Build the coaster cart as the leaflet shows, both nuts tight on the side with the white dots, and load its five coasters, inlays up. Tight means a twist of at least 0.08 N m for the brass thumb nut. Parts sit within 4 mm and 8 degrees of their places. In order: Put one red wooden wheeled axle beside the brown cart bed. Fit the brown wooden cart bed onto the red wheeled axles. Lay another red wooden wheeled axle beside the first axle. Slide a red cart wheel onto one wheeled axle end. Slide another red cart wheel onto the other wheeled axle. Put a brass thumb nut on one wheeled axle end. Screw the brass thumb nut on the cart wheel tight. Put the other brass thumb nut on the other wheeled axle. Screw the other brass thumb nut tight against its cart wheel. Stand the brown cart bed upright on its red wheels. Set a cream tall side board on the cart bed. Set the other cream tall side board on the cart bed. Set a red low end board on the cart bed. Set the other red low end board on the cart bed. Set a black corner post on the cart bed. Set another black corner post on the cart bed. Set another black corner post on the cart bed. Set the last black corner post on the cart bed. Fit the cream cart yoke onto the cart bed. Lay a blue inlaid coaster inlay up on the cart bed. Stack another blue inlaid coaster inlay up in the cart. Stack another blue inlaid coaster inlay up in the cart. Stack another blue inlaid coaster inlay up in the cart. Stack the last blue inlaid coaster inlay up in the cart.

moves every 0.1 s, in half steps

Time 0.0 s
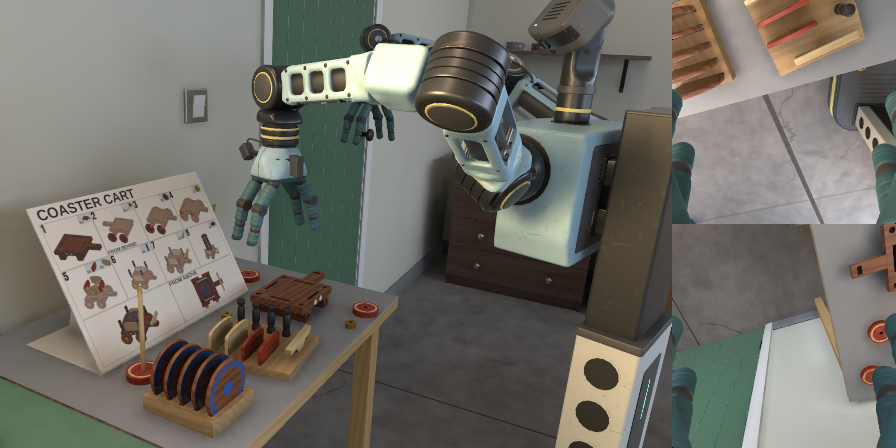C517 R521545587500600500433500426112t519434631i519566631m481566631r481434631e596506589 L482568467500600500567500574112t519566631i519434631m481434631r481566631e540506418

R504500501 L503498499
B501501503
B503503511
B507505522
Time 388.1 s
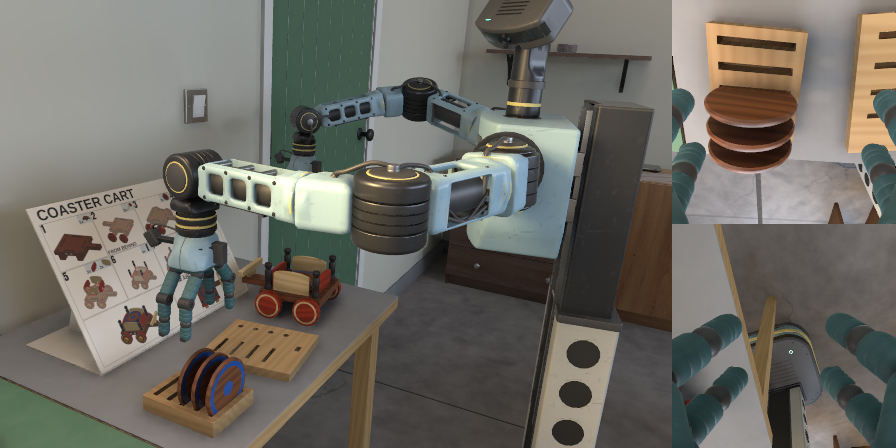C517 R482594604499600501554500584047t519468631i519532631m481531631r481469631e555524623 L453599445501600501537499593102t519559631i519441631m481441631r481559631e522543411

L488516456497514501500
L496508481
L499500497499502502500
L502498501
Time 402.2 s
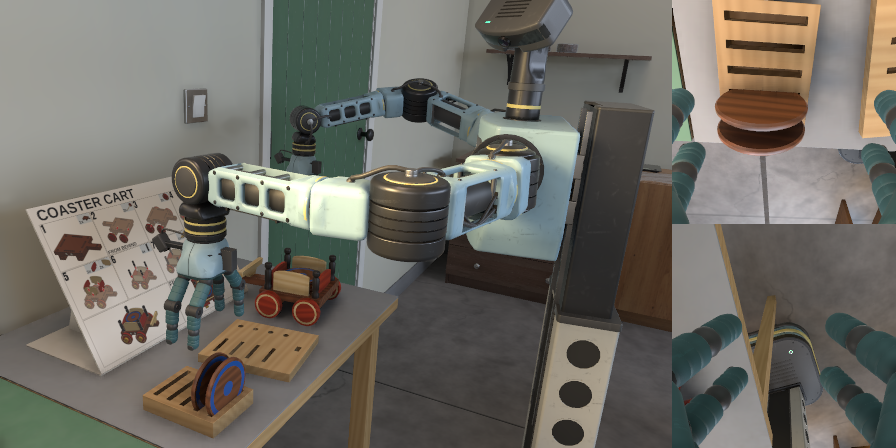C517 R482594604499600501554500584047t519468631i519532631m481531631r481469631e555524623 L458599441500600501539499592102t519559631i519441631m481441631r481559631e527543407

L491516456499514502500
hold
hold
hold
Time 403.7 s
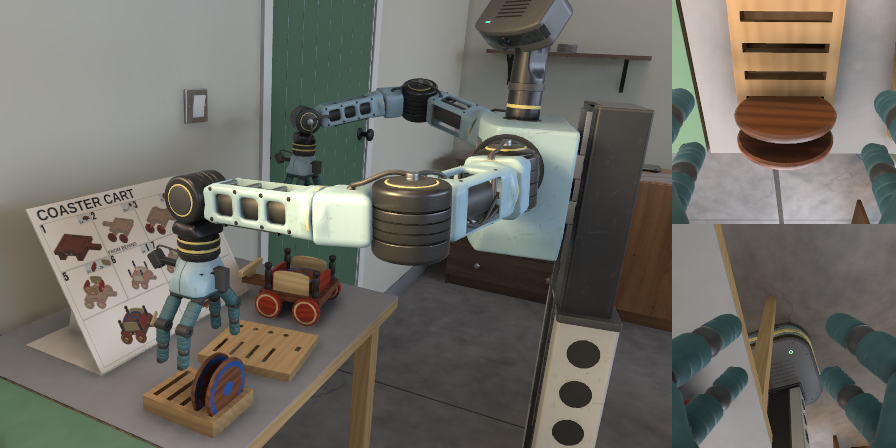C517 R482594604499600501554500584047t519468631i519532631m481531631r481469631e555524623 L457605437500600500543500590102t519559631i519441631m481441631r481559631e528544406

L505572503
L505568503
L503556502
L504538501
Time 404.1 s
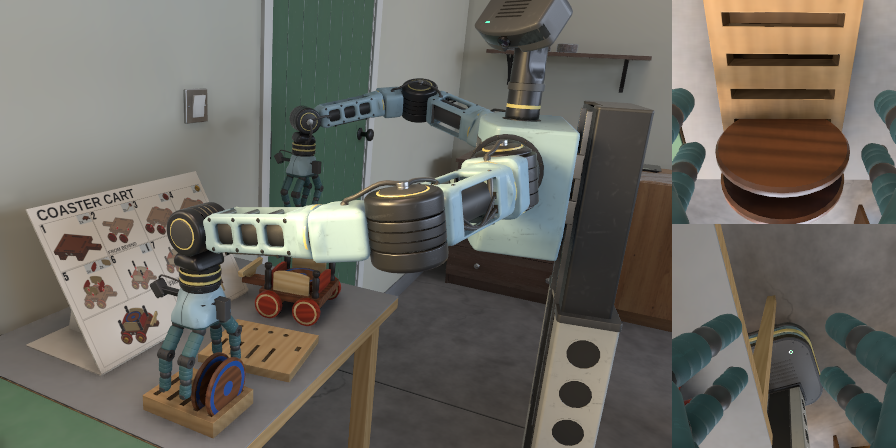C517 R482594604499600501554500584047t519468631i519532631m481531631r481469631e555524623 L458617438500600500543500590102t519559631i519441631m481441631r481559631e527547407

L503520499
hold
L502500501
hold
Lt500494500i500505500m500505500r500495500
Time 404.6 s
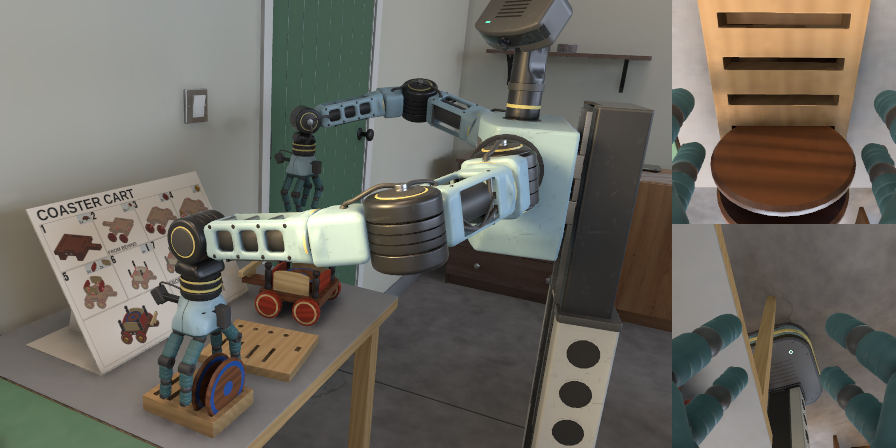C517 R482594604499600501554500584047t519468631i519532631m481531631r481469631e555524623 L458619438500600500543500590102t519559631i519441631m481441631r481559631e527547407

hold
Lt500495500m500505500
Lt500497500i500504500m500504500r500496500
Lt500493501i500509501m500510501r500491501
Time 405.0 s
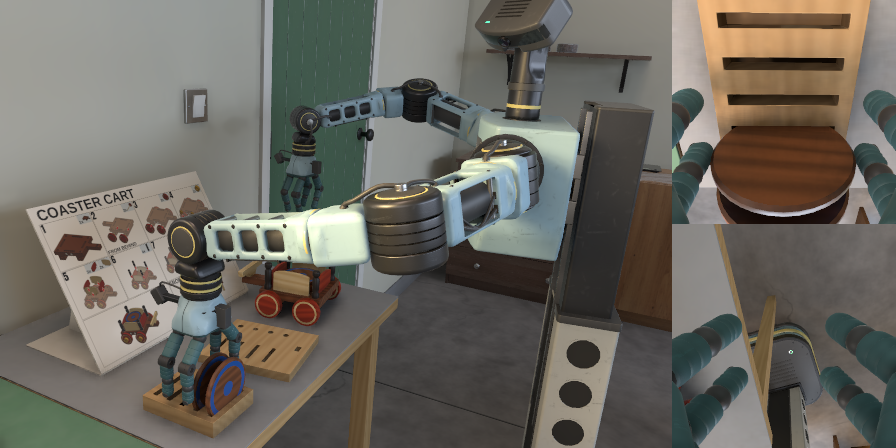C517 R482594604499600501554500584047t519468631i519532631m481531631r481469631e555524623 L458619438500600500543500590090t519553631i519447631m481447631r481553631e527547407

Lt500498500i500502500m500502500r500498500
Lt500493501i500509501m500510501r500490501
Lt500502500i500498500m500501500r500499500
Li500498500
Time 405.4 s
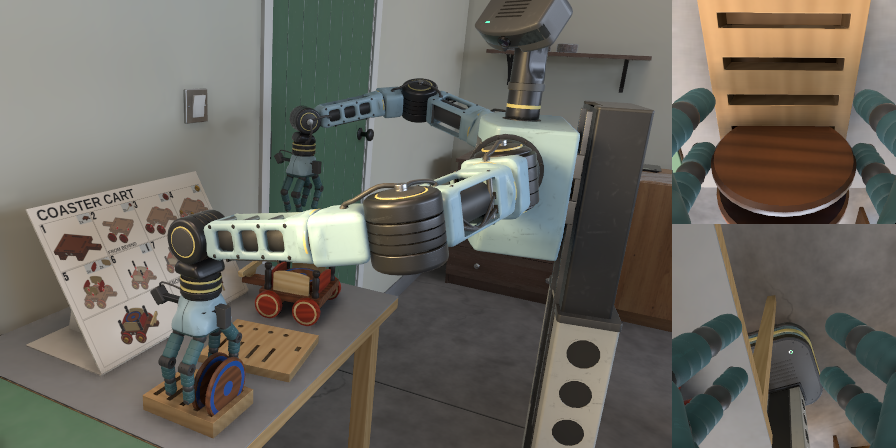C517 R482594604499600501554500584047t519468631i519532631m481531631r481469631e555524623 L458619438500600500543500590081t519549632i519452632m481448631r481552631e527547407

Li500496499
Lm500501500r500499500
hold
L502490501
L502478501r500498500
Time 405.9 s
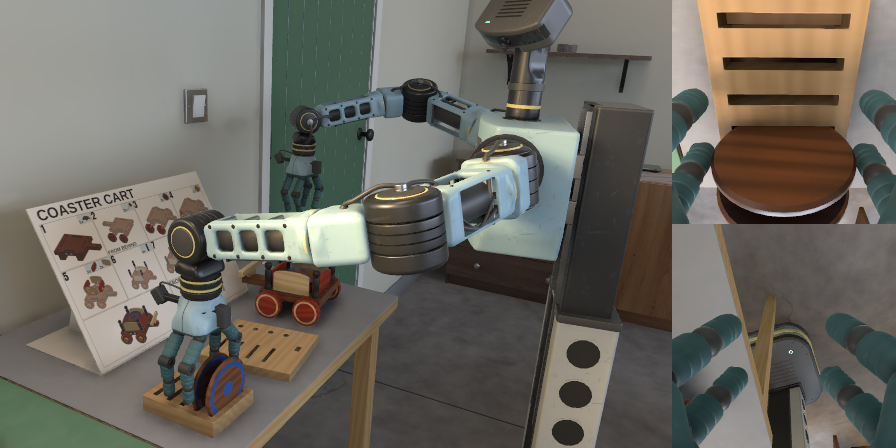C517 R482594604499600501554500584047t519468631i519532631m481531631r481469631e555524623 L458619438500600500543500590086t519551632i519449631m481447631r481553631e527547407

L501470503m500502500
L499474502
L495482504r500498500
L491490506502500504500
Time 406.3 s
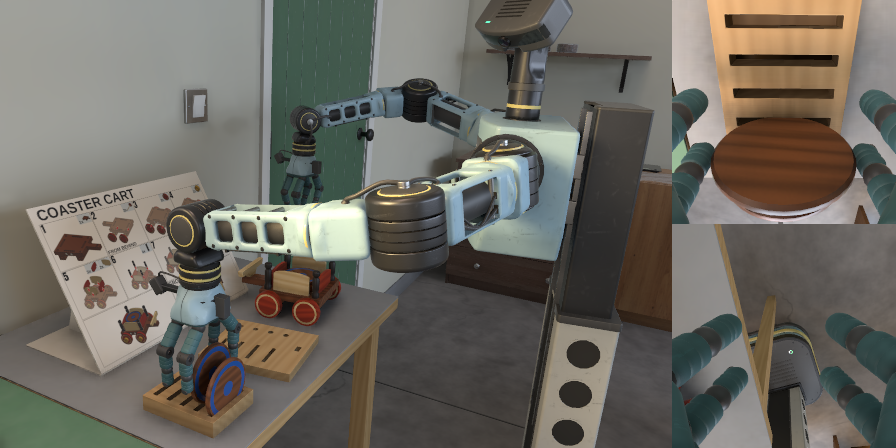C517 R482594604499600501554500584047t519468631i519532631m481531631r481469631e555524623 L457615438500600500543500590086t519551632i519449631m481448631r481552631e527547407

L486496510505500511500r500497500
L481500511506500516500m500503501
L477504513508500520500
L474510514511500524500
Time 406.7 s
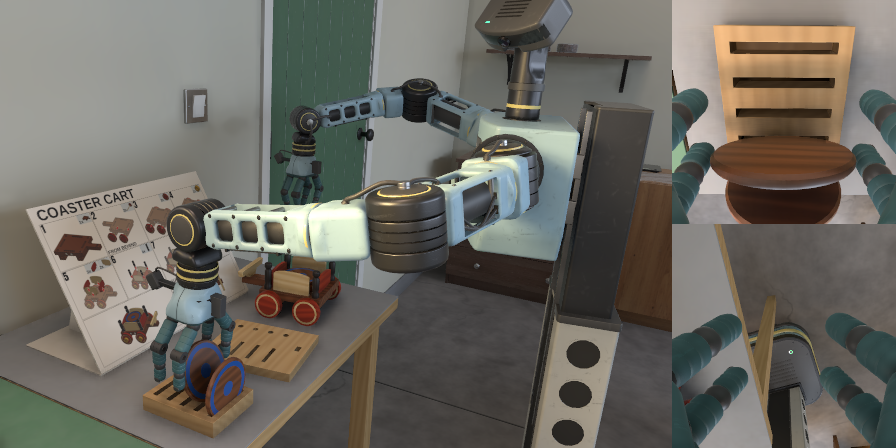C517 R482594604499600501554500584047t519468631i519532631m481531631r481469631e555524623 L453615440492600504543500590086t519551632i519449631m481448631r481552631e527547407

L476516515514500526500m500503500
L479522513514500526500
L484526509513500528500m500503500
L491526506513500531500
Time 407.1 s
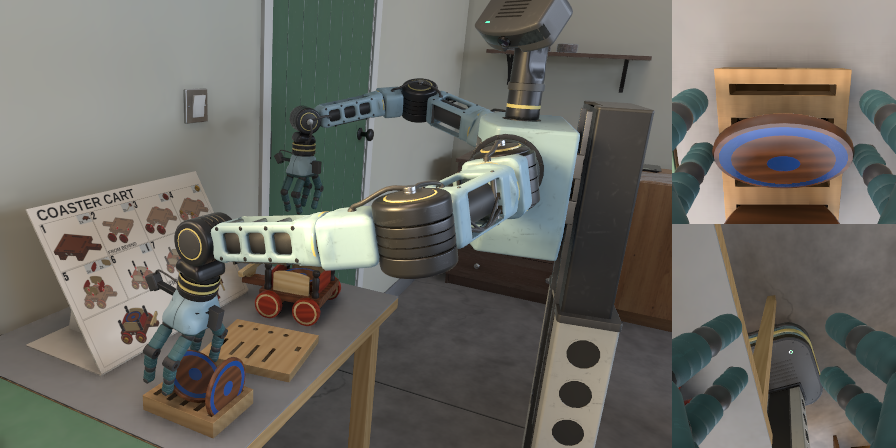C517 R482594604499600501554500584047t519468631i519532631m481531631r481469631e555524623 L449618442477597511543500590086t519551632i519449631m481448631r481552631e530548405

L498524503513500528500m500504501
L502516501512500522500
L503494502r500497501
L503468499
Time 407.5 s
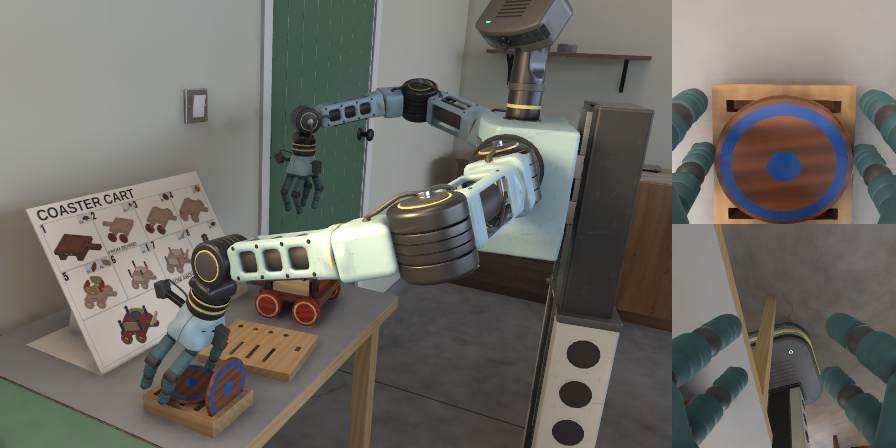C517 R482594604499600501554500584047t519468631i519532631m481531631r481469631e555525623 L448621442465592517543500590086t519551632i519449631m481448631r481552631e534548402

L501446503496500492500r500496501
L499440502488500478500m500503500
L497442505483500467500
L494446506482500462500
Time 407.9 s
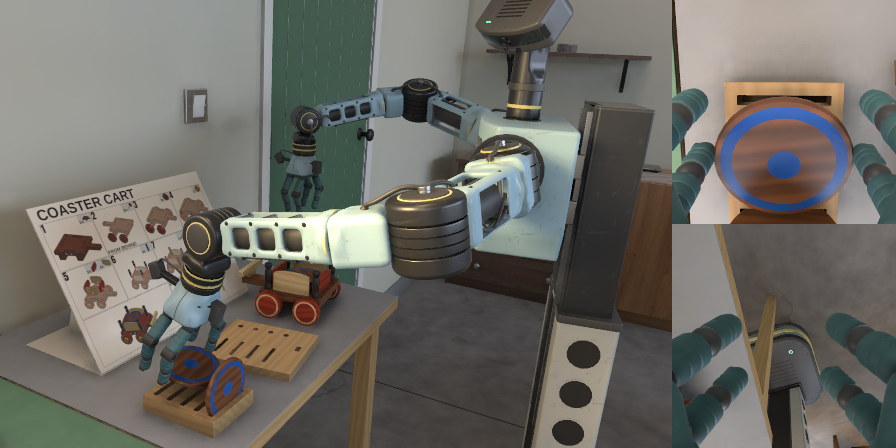C517 R482594604499600501554500584047t519468631i519532631m481531631r481469631e555525623 L448612442473596513543500590086t519551632i519449631m481448631r481552631e531547404

L503448521486496467500
L516450544490490479500m500504500r500496500e457484532
L532456574493480488500e473484523
L543462598496470492500
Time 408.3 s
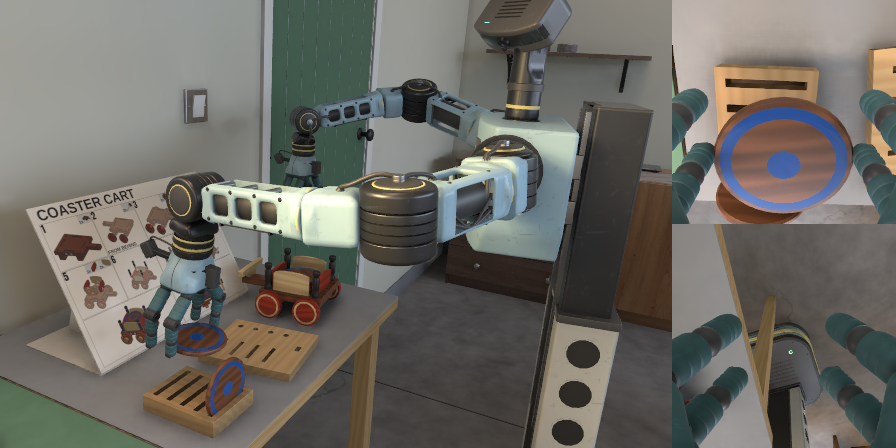C517 R481594604499600501554499584047t519468631i519532631m481531631r481469631e555525623 L448605447487599506540499592086t519551632i519449631m481448631r481552631e524545409

L548470616497464493500r500495501
L549476624499460494500
L550480627499460494500m500504501
L553482626500462493500
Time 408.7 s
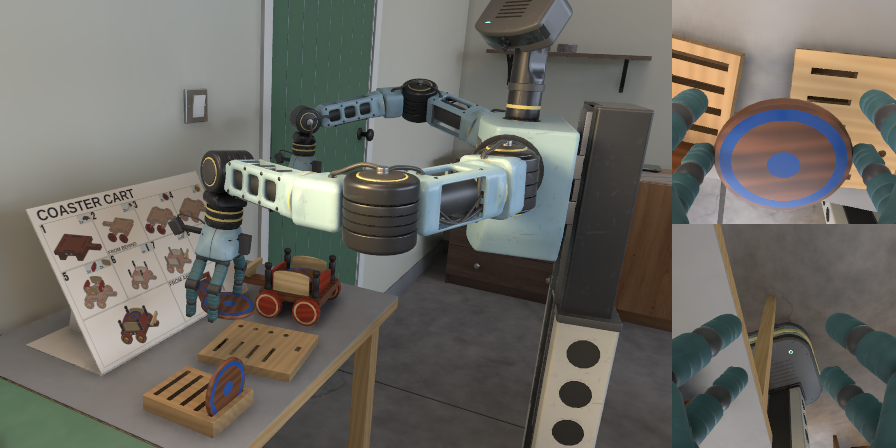C517 R482594604499600501554500584047t519468631i519532631m481531631r481469631e555525623 L456600466489599502519500598086t519551632i519449631m481448631r481552631e518544415

L554484625500462493500
L554486625500462493500
L553488626502462494500
L553488626502462494500m500505501e453496584
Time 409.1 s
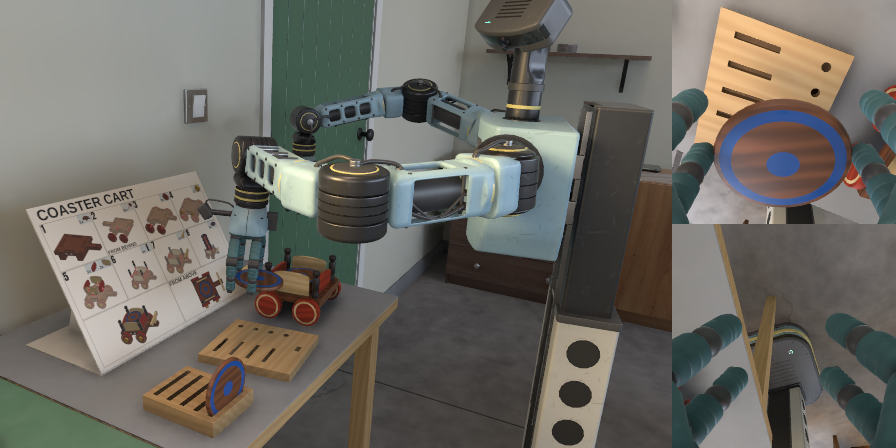C517 R482594604499600501554500584047t519468631i519532631m481531631r481469631e555525623 L465598488493600499496500600086t519551632i519449631m481448631r481551631e510544426

L553490626502462494500e457494589
L554492625502460494500
L552496624503460495500
L552498621503460495500
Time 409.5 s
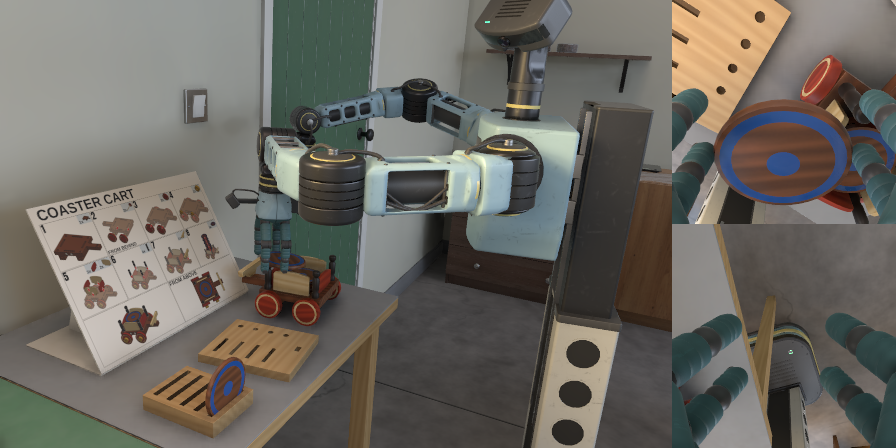C517 R482594604499600501554500584047t519468631i519532631m481531631r481469631e555524623 L475596513497600499470501595086t519551632i519449631m481448631r481552631e503544441

L546502608503464495500
L539510586502472497500m500505501
L527512557504482498500r500496500
L514510529503490499500
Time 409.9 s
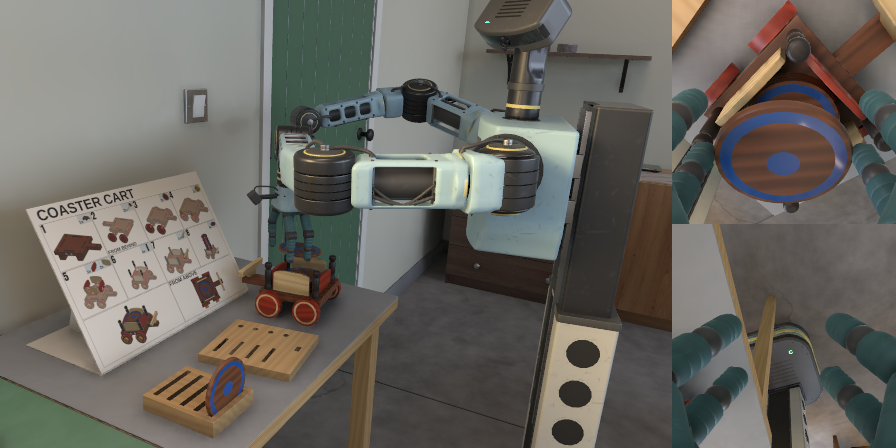C517 R482594605499600501554500584047t519468631i519532631m481531631r481469631e555524623 L481597528500600499454501589086t519551632i519449631m481448631r481552631e501545455

hold
L503500499
Lm500505500
hold
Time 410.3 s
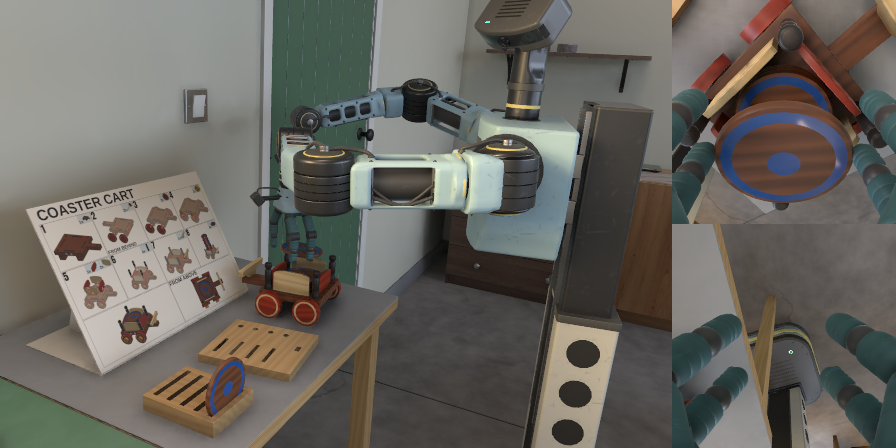C517 R482594604499600501554500584047t519468631i519532631m481531631r481469631e555524623 L482598530500600500451500587086t519551632i519449631m481449631r481552631e501545456

Lr500495501
Lm500505500
L501500496
hold
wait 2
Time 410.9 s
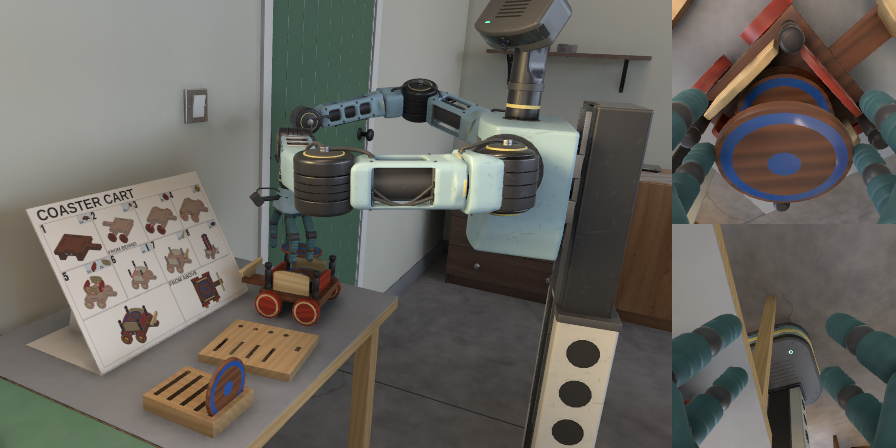C517 R482594604499600501554500584047t519468631i519532631m481531631r481469631e555524623 L482598530500600500451500587086t519551632i519449631m481449631r481552631e501545456

Lm500505501
Lr500494501
hold
L503508499500502500500
L503518502500504500500
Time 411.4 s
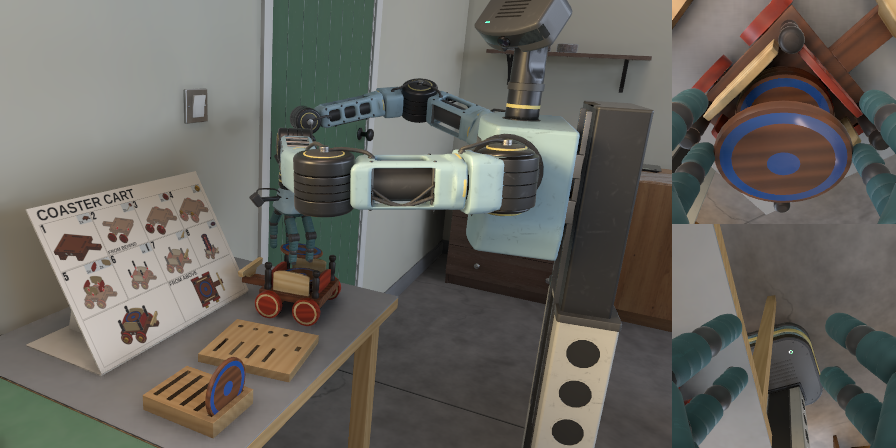C517 R482594604499600501554500584047t519468631i519532631m481531631r481469631e555524623 L482599530500600500452500588086t519551632i519449631m481448631r481552631e501545456

L503528502500506500500
L503534502
L503536499
L503538499
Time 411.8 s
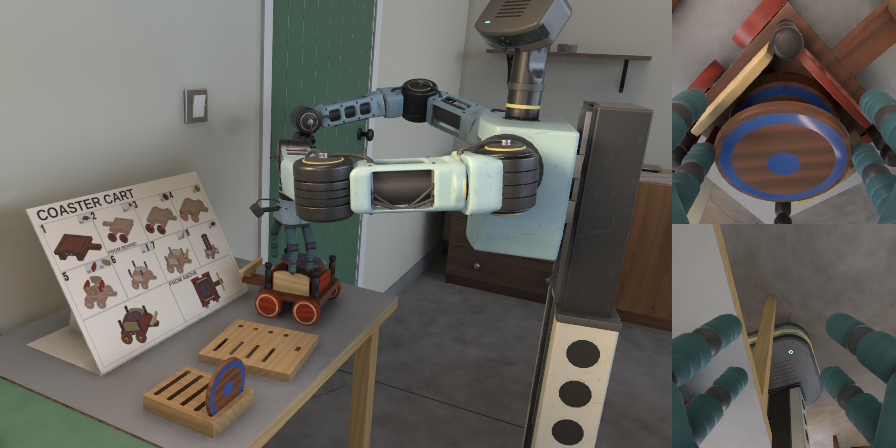C517 R482594605499600501554500584047t519468631i519532631m481531631r481469631e555524623 L482605531500600500454500589086t519551632i519449631m481448631r481552631e501548456

L503534499
L503530499
hold
L502508497
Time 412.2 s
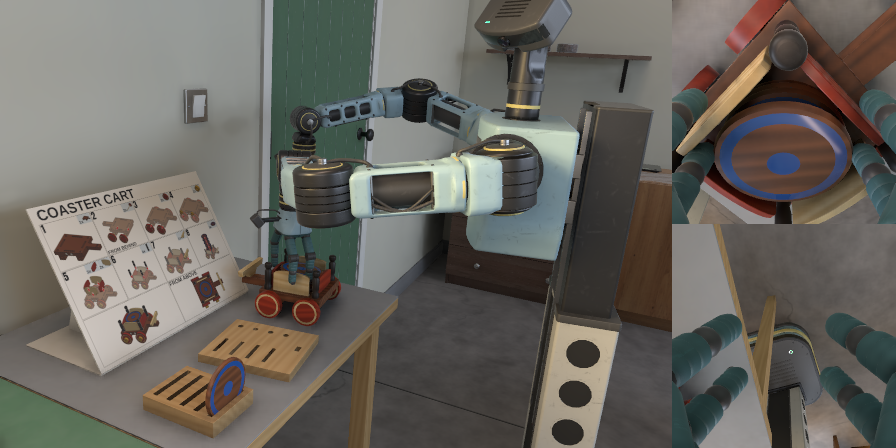C517 R482594605499600501554500584047t519468631i519532631m481531631r481469631e555524623 L482610531500600500454500589086t519551632i519449631m481448631r481552631e501550456

hold
L501500498
hold
Lt500504500i500496500m500502502r500498501
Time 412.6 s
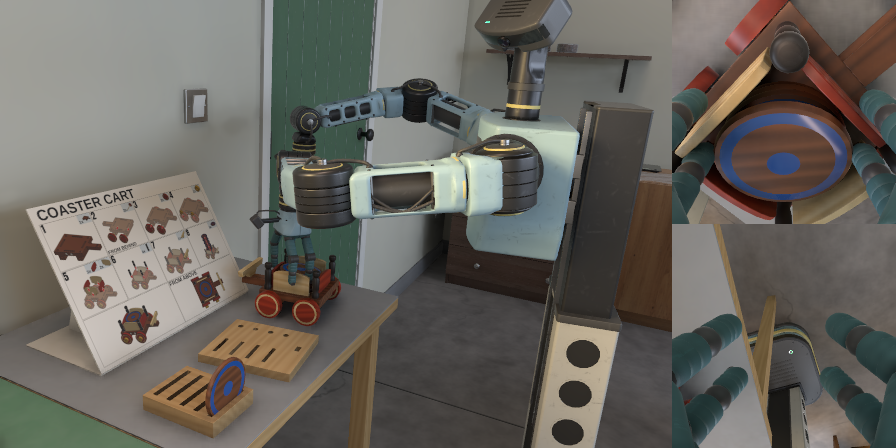C517 R482594604499600501554500584047t519468631i519532631m481531631r481469631e555524623 L482610531500600500454500589086t519551632i519449631m481448631r481552631e501550456

Lr500499501
Li500497500m500501501r500499501
Lr500499500
Lm500501500r500499500
Lm500499500r500501500
hold
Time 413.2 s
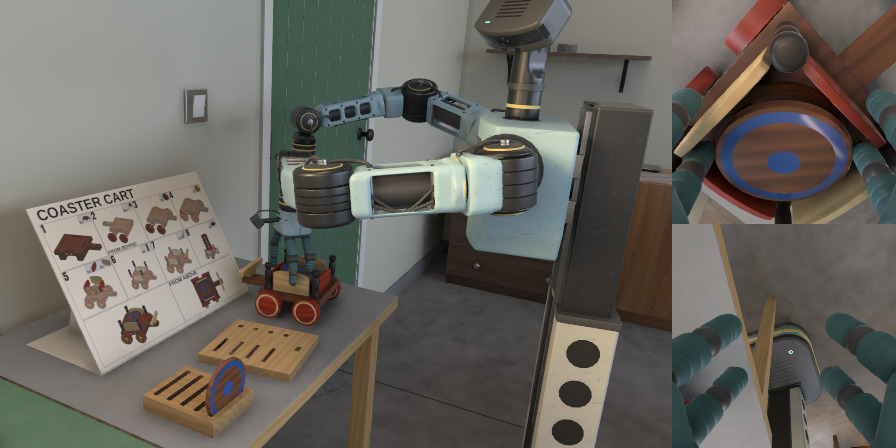C517 R482594604499600501554500584047t519468631i519532631m481531631r481469631e555524623 L482610531500600500454500589093t519555632i519445631m481447632r481553632e501550456

Lr500501500
Lm500499499r500501500
Lm500498499
L503498499
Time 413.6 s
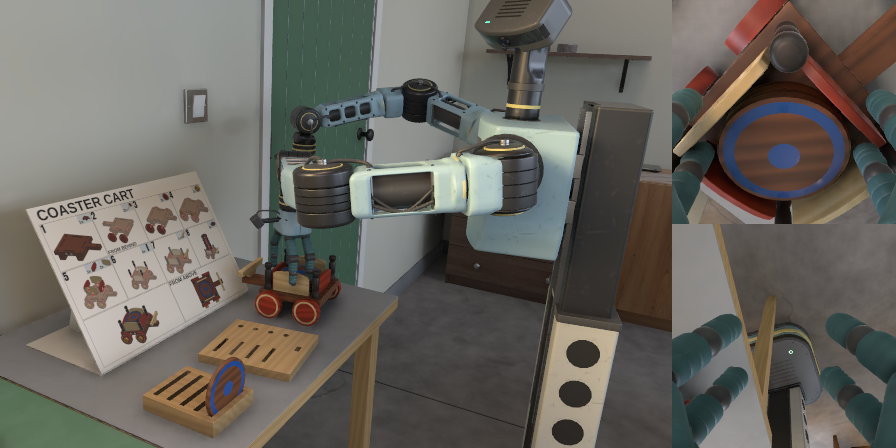C517 R482594604499600501554500584047t519468631i519532631m481531631r481469631e555524623 L482610531500600500454500589093t519555632i519445631m481446632r481554632e501550456

L504496501
L506490502
L507470500
L504448498t500501500i500498500m500499500r500502500
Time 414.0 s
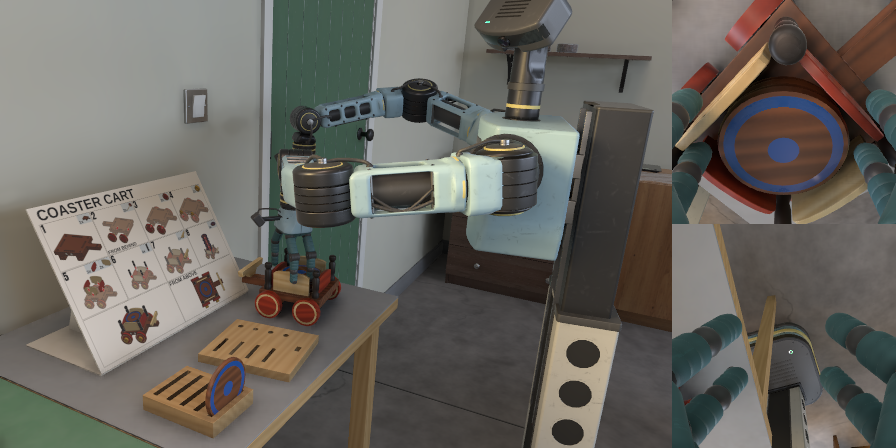C517 R482594605499600501554500584047t519468631i519532631m481531631r481469631e555524623 L483609531500600500454500589093t519555632i519445631m481445631r481554632e501550456

L501436488
L498436474500502500500i500499500
L490450443500512500500
L482466411500524500500
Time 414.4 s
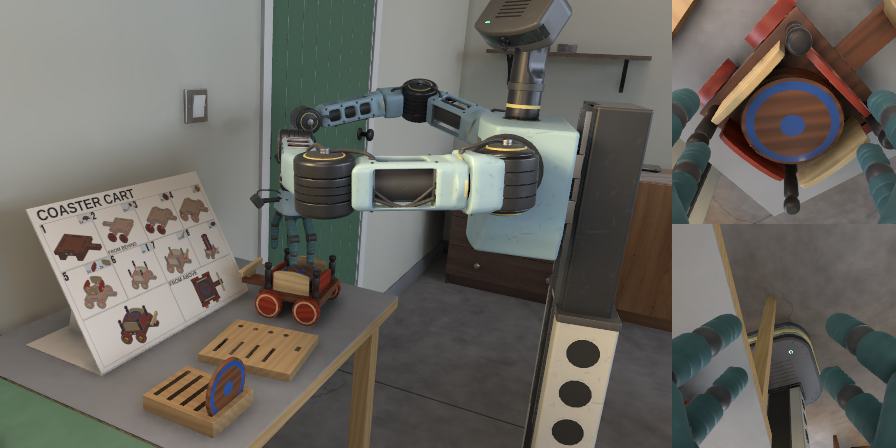C517 R482594605499600501554500584047t519468631i519532631m481531631r481469631e555524623 L482599529500600500455500589096t519556632i519444631m481444631r481556632e501545452

L478480385498532499500
L476488371498536499500t500501500i500499500m500499500
L475494368498538499500
L474498365498538499500m500499500r500501500
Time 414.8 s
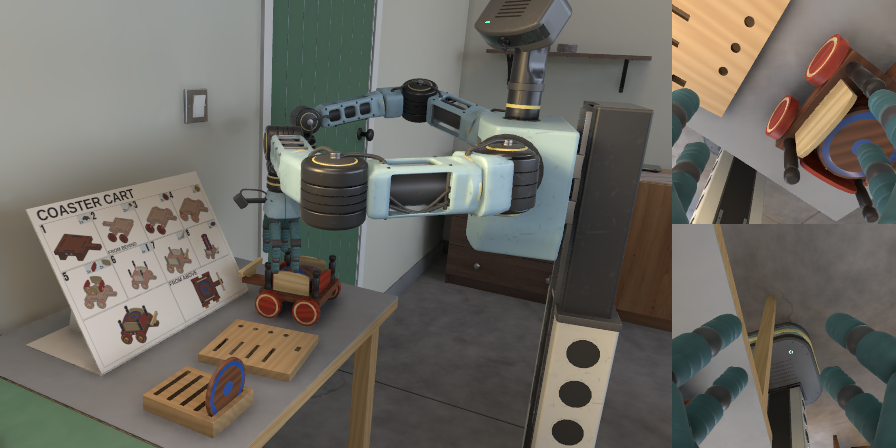C517 R482594604499600501554500584047t519468631i519532631m481531631r481469631e555524623 L478595509499600501472499596096t519556632i519444631m481444631r481556632e506544435

L476500366498536499500
L476500366498536499500t500501500i500499500m500499500r500502500
L475500368498536499500
L475502368500536500500i500499500m500499500
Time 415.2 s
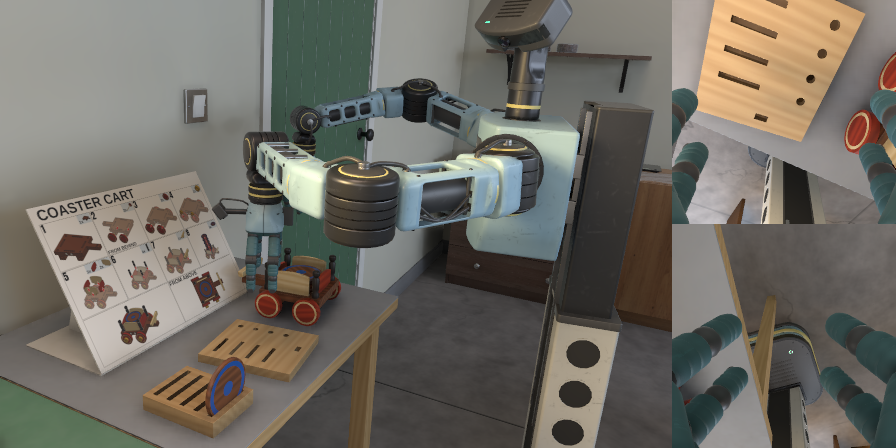C517 R482594604499600501554500584047t519468631i519532631m481531631r481469631e555524623 L473595484500600501497499600099t519558632i519443631m481443631r481558632e515544419

L475504368499534502500m500499500
L475506368497534501500t500501500i500499500m500499500r500501500
L475506368497536501500m500499500
L474508370498536499500
